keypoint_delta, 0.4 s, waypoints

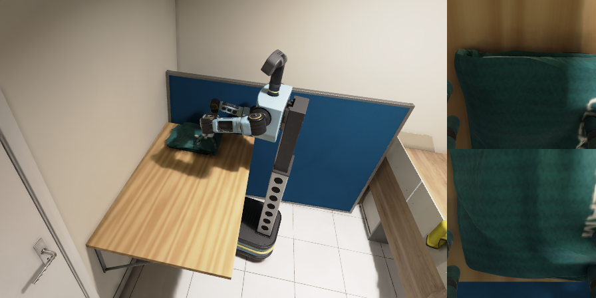R 15 1188 1724, 0 100 0, -98 0 18, 112, tips 19 -67 131, 19 69 130, -19 70 129, -19 -67 131. L -21 1187 1532, 0 100 0, -98 0 18, 112, tips 18 80 123, 19 -67 130, -19 -67 130, -19 68 130. Base. Camera 1259, 5 62 78, 100 -8 0

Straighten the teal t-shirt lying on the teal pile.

R508424474463514474465480473t500500500i500497501m500496501r500501500 L506424468485491512484509511t500486507i500500500m500501500r500498501 B500500500
